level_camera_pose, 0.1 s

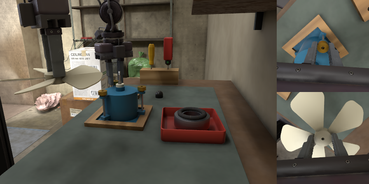R -158 72 413, 1 100 0, 54 0 -84, 38. L -78 167 699, 0 100 0, 84 0 55, 24. Base. Camera 1131, -1 29 96, 100 3 0
R460518353501600500554500416038 L480542425500600500584500555024 B500500500

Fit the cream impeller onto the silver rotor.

R460518353500600500554500416029 L480542425500600500599500511000
